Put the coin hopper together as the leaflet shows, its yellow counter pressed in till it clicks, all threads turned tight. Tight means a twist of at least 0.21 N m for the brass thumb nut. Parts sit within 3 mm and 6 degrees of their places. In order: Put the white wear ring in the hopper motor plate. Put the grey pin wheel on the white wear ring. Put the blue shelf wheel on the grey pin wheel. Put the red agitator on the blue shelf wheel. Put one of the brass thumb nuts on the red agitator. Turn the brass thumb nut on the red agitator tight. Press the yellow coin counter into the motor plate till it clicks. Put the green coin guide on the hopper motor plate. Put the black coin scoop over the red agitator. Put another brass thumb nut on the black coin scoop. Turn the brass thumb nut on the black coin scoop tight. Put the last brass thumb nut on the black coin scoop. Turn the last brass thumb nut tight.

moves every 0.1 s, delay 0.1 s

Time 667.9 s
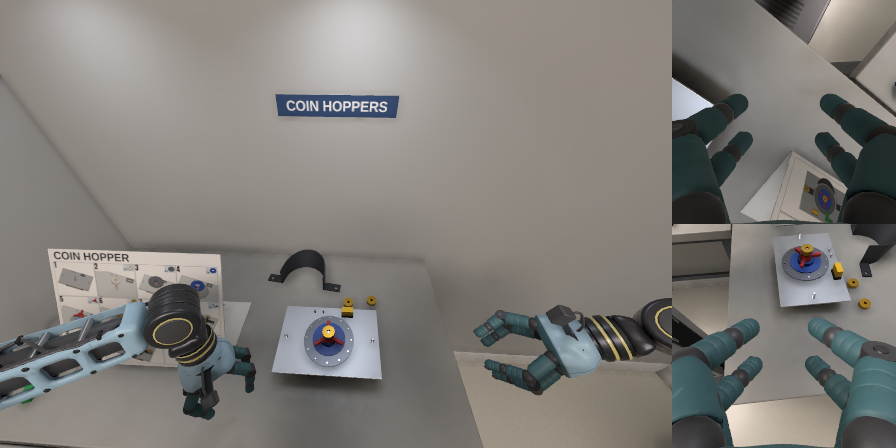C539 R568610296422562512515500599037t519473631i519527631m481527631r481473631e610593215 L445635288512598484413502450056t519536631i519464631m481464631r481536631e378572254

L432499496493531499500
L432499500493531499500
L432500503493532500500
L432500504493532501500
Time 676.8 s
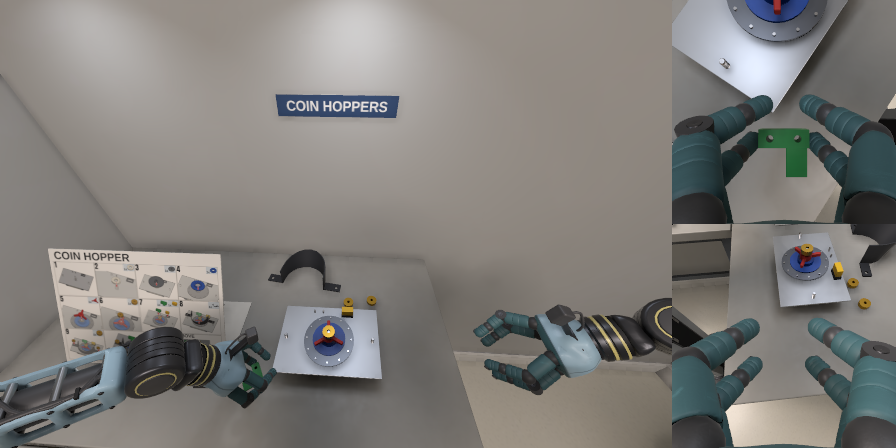C539 R568610296423562512515500599037t519473631i519527631m481527631r481473631e611593215 L462639302543586528555500417020t519520629i519484628m481472631r481528631e375573243

L539498557502458499500
L538498558502459499500
L537498558502461499500
L537498558502463500500e565525549
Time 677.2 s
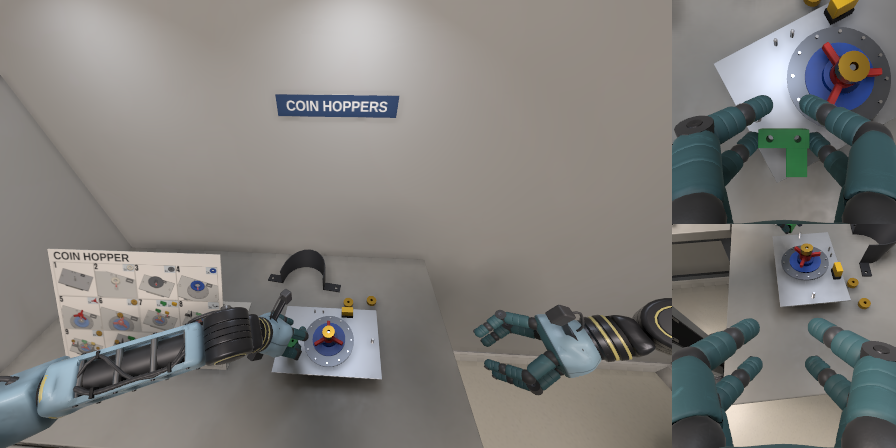C539 R568610296423562512515500599037t519473631i519527631m481527631r481473631e610593215 L475639321525586545587500452020t519520629i519484628m481472631r481528631e389587263

L535501554502468500500e565517543
L531505548502472500500e561511534
L523514535501480500500
L515519523501487500500
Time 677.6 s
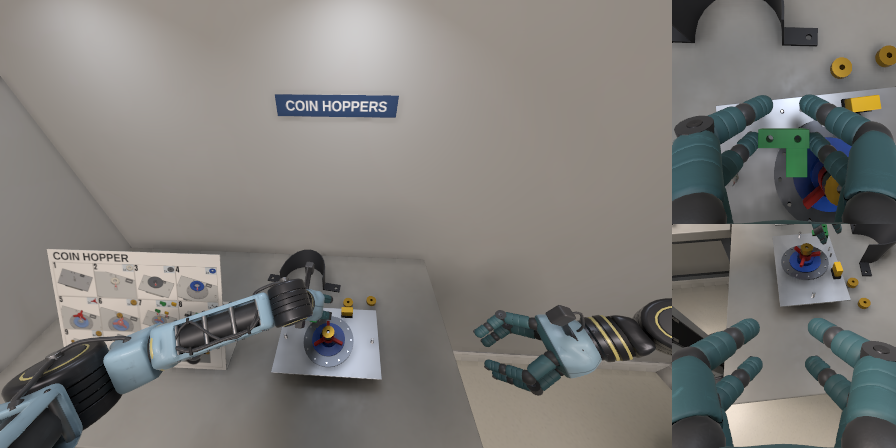C539 R568610296423562512515500599037t519473631i519527631m481527631r481473631e610593215 L485640340507585552599501486020t519520629i519484628m481472631r481528631e410594277

L507516511
L503509504
hold
hold
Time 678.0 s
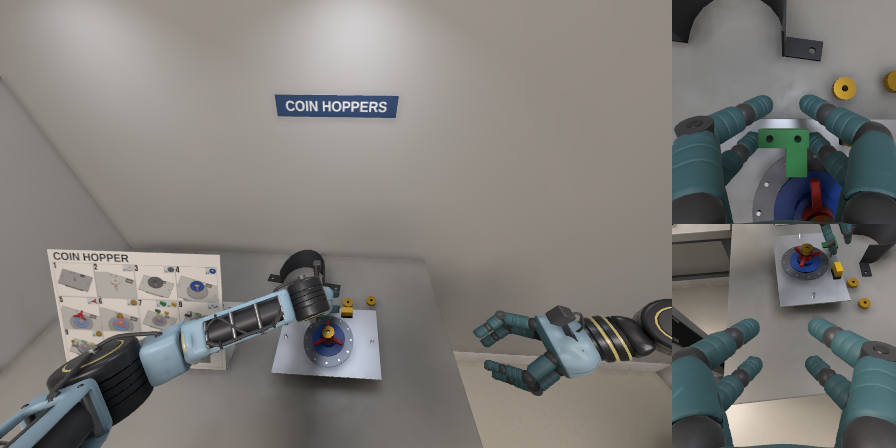C539 R568610296423562512515500599037t519473631i519527631m481527631r481473631e610593215 L488645344503585553600501494020t519520629i519484628m481472631r481528631e418596280

hold
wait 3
L498499498
L497499498
hold
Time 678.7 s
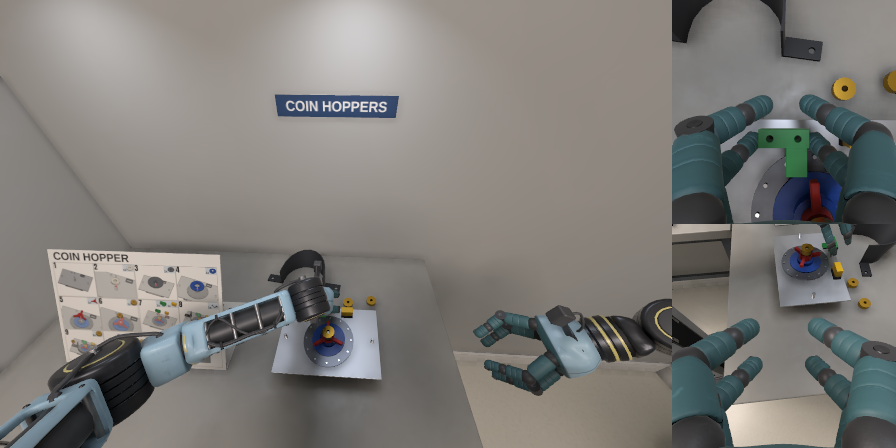C539 R568610296422562512515500599037t519473631i519527631m481527631r481473631e610593215 L488645344503585553600501494020t519520629i519484628m481472631r481528631e419597280

hold
hold
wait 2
L499501499501500499500
L498502500501500498500
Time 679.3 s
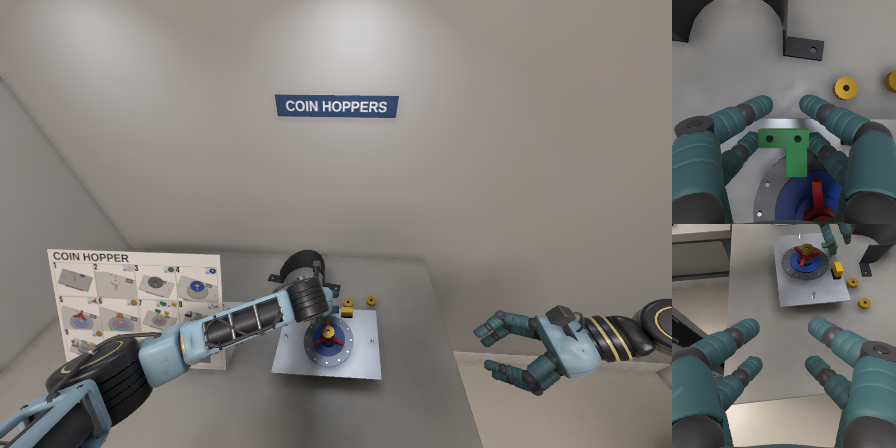C539 R568610296422562512515500599037t519473631i519527631m481527631r481473631e610593215 L488645344503585553600501494020t519520629i519484628m481472631r481528631e418597280

L498504499
L499505499
L499507499
L500507499
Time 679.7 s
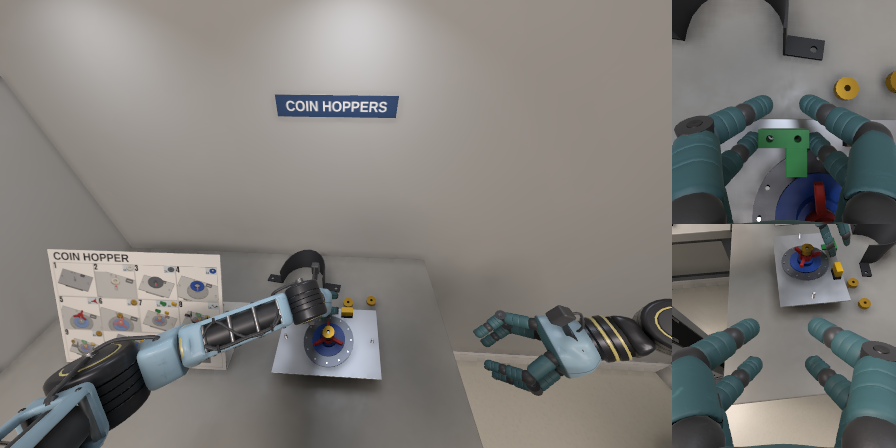C539 R568610296423562512515500599037t519473631i519527631m481527631r481473631e610593215 L488647344504584553600499494020t519520629i519484628m481472631r481528631e418597279

L499507499
L499506499
L499506499
L499505499
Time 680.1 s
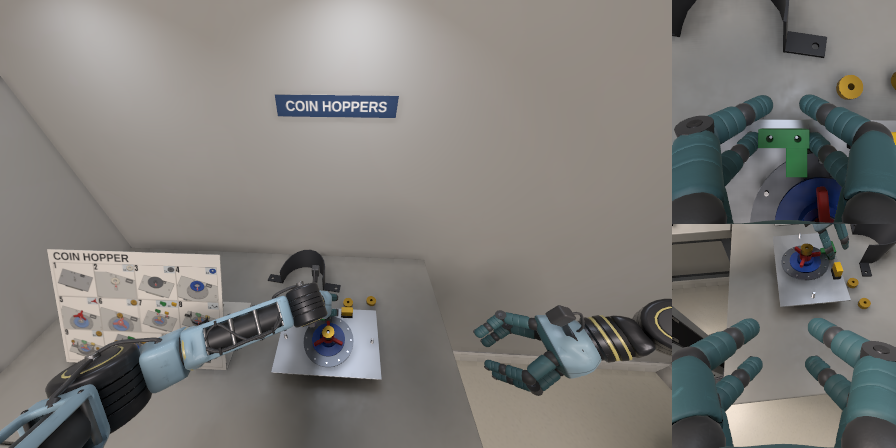C539 R568610296422562512515500599037t519473631i519527631m481527631r481473631e610593215 L487649344504584553600499494020t519520629i519484628m481472631r481528631e418598278

hold
hold
hold
hold
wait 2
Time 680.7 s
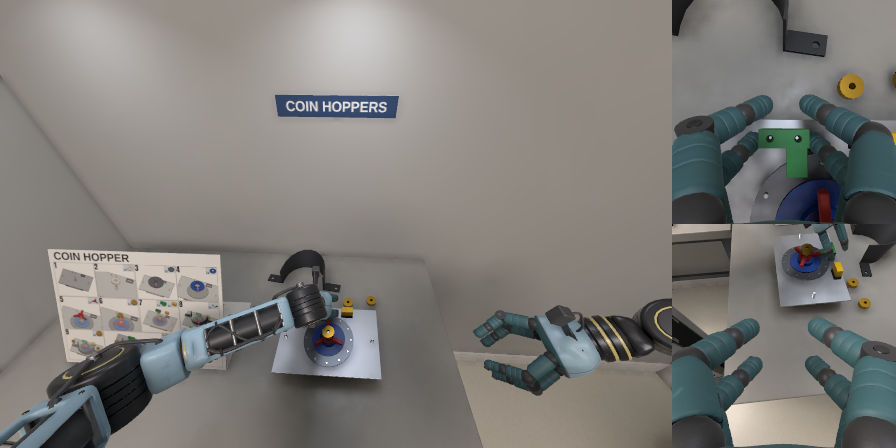C539 R568610296422562512515500599037t519473631i519527631m481527631r481473631e610593215 L488650345504584553600499494020t519520629i519484628m481472631r481528631e418599278

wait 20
L499500499
hold
hold
L499500499
L499499499
hold
hold
hold
hold
Li500499500m500511497r500488497
Lt500505501i500493502m500505499r500494499
Lt500511502i500486503m500498500r500502500
Lt500513501i500485502m500495500r500505500
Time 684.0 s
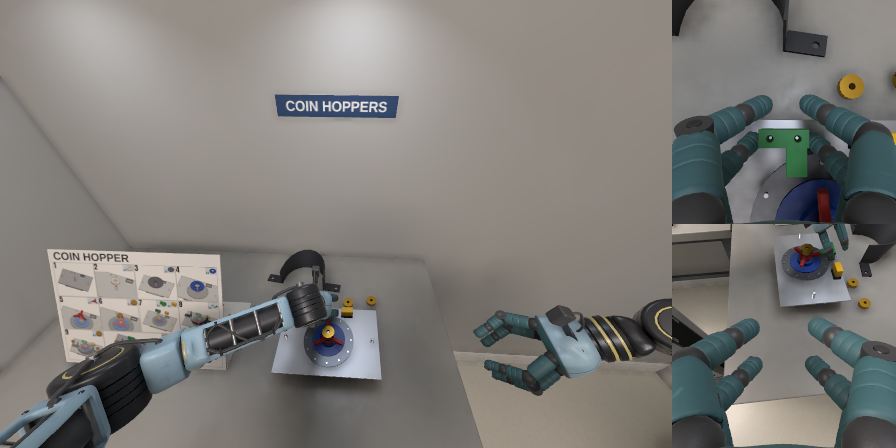C539 R568610296422562512515500599037t519473631i519527631m481527631r481473631e610593215 L488650344504584553600499494022t519520630i519482629m481472631r481528631e418598278

Lm500495500r500506500
hold
Lr500502500
Lm500499500
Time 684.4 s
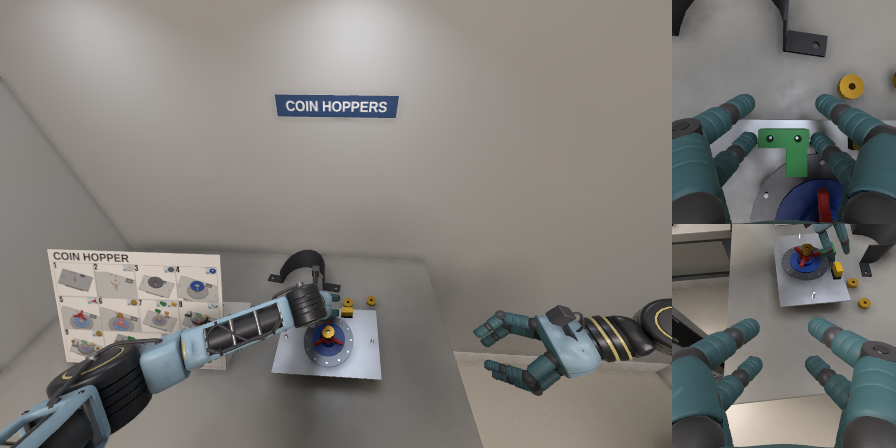C539 R568610296422562512515500599037t519473631i519527631m481527631r481473631e610593215 L488650344504584553600499494048t519533631i519469631m481468631r481533631e418598278

L499495499
L500484501
L501476510501499500500t500490500i500510500m500511500r500489500
L502477527502498500500t500488500i500512500m500512500r500488500
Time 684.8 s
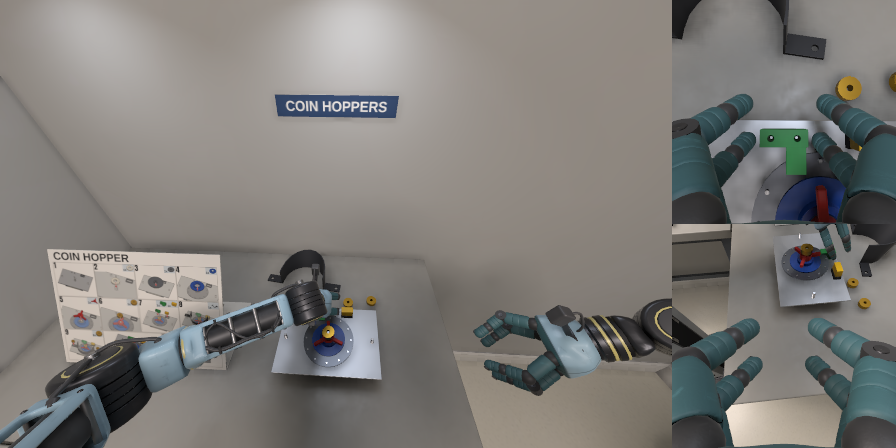C539 R568610296422562512515500599037t519473631i519527631m481527631r481473631e610593215 L488647345504584553600499494049t519533631i519468631m481467631r481533631e418598279

L503483544503496501500t500488500m500512500r500488500e524486518
L505488557504494502500t500496499i500506499m500507498r500493498e535484521
L505491562505493502500t500483494i500526490m500526489r500473489e542482521
L505493561505494502500t500496499i500506498m500507498r500492498e546482519
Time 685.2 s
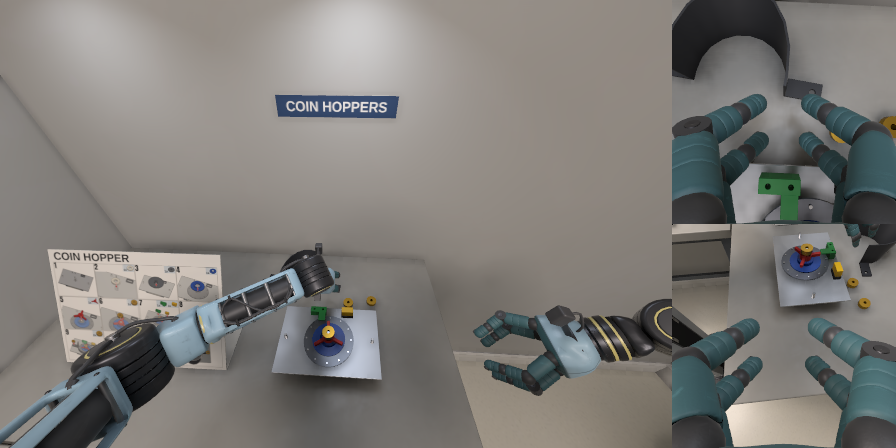C539 R568611296423562512515500599037t519473631i519527631m481527631r481473631e610593215 L489642360500583556600501499025t519521630i519479630m481480630r481520630e425594284

L504496553505495502500t500483494i500525489m500525489r500475489
L503502542504496502500t500507504i500490505m500489505r500511505
L501506528i500489505
hold
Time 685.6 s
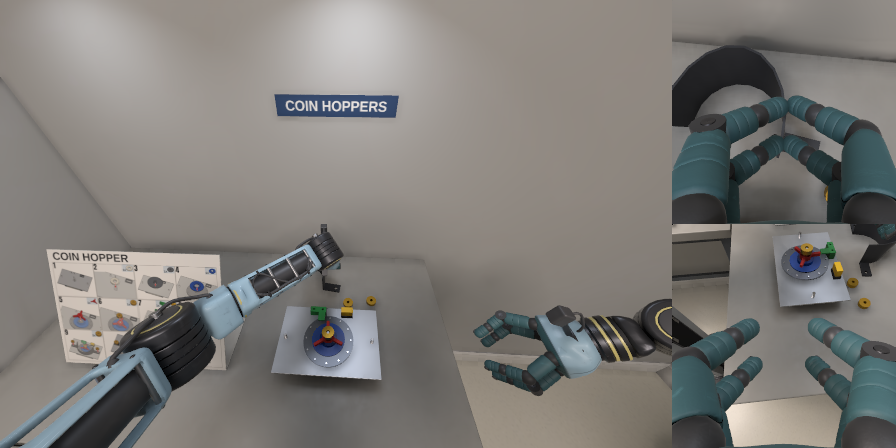C539 R568610296423562512515500599037t519473631i519527631m481527631r481473631e610593214 L490641378494581559600503505003t519512629i519493627m481491627r481509628e440588289

L499502505
hold
hold
hold
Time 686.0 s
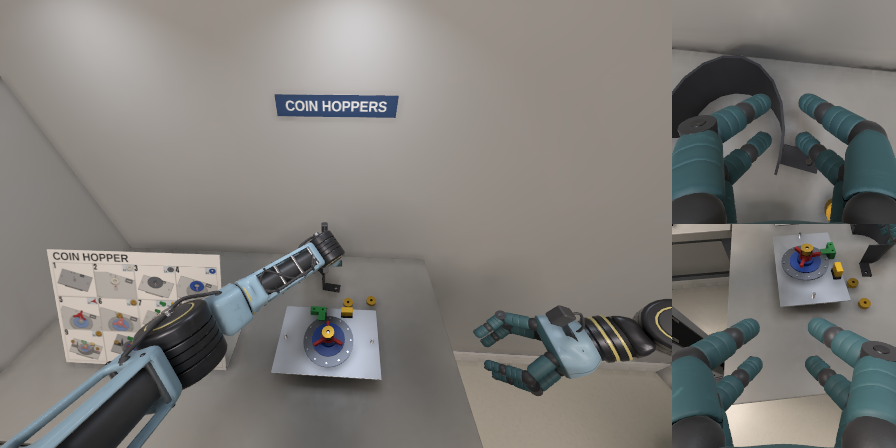C539 R568610296423562512515500599037t519473631i519527631m481527631r481473631e610593214 L491642381494580560600503506021t519519631i519482631m481481631r481518631e445587290

L499512497
L499523495
L498529494
L498527495
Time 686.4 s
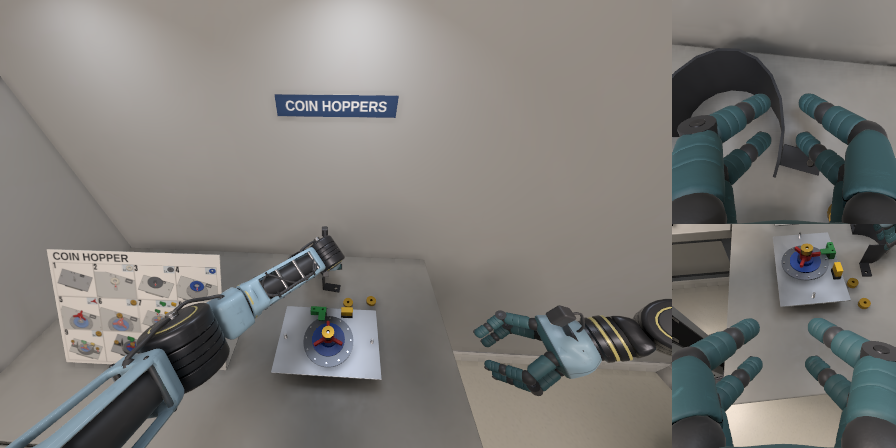C539 R568610296422562512515500599037t519473631i519527631m481527631r481473631e610593214 L490647380494580560600503506022t519519631i519481631m481481631r481519631e446588289

L498522496
L499516496
L499510497
L499506497t500494500i500505500m500504500r500495500
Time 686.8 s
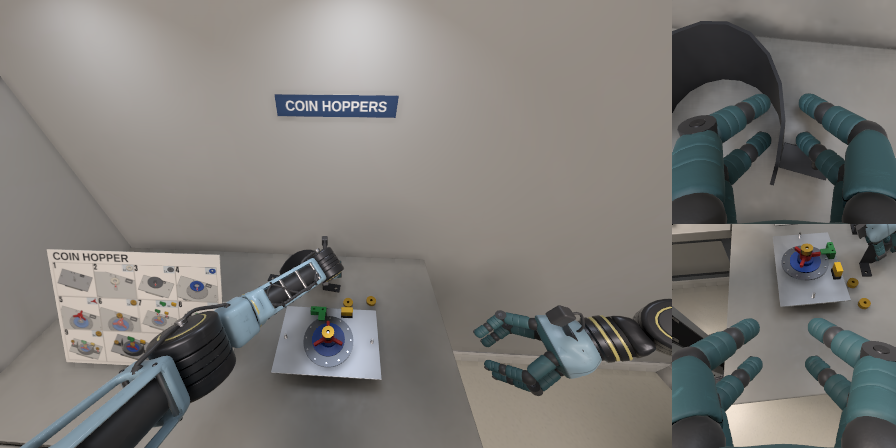C539 R568610296423562512515500599037t519473631i519527631m481527631r481473631e610593214 L490654379494580560600503506022t519519631i519481631m481481631r481519631e448591287

L499503498
Lt500494500i500505500m500504500r500495500
Lt499494500i500505500m500504500r500495500
Lt499494500i500505500m500504500r500495500
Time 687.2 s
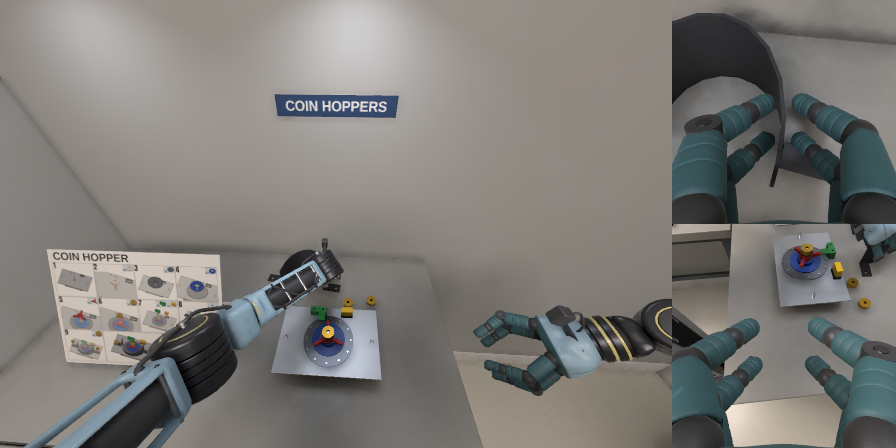C539 R568610296422562512515500599037t519473631i519527631m481527631r481473631e610593214 L490656379494580560600503506011t519513631i519486631m481485631r481514631e449591287

Lt500494500i500505500m500504500r500495500
Lt500494499i500505500m500504500r500495500
Li500505500m500504500r500495500
Lt500499500i500500499m500504501r500495500
